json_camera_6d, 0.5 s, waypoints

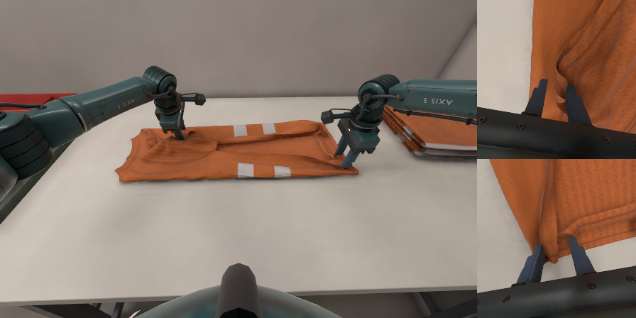R 300 -4 606, 1 66 75, -5 -75 66, 39. L -187 -88 691, 0 45 89, -1 89 -45, 29. Base. Head 0 43. Camera 1242, 0 -73 -68
{"right": {"position": [0.300, -0.004, 0.606], "rotation": [-0.999, 0.045, -0.031, -0.054, -0.747, 0.662], "gripper": 0.039}, "left": {"position": [-0.187, -0.088, 0.691], "rotation": [1.000, 0.011, -0.004, -0.012, 0.892, -0.451], "gripper": 0.029}, "base": [0.000, 0.000, 0.000], "head": [0.001, 0.750]}

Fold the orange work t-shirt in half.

{"right": {"position": [0.299, -0.030, 0.623], "rotation": [-0.998, 0.049, -0.025, -0.055, -0.828, 0.557], "gripper": 0.039}, "left": {"position": [-0.188, -0.110, 0.690], "rotation": [1.000, 0.012, -0.003, -0.012, 0.914, -0.406], "gripper": 0.033}, "base": [0.000, 0.000, 0.000], "head": [0.001, 0.748]}
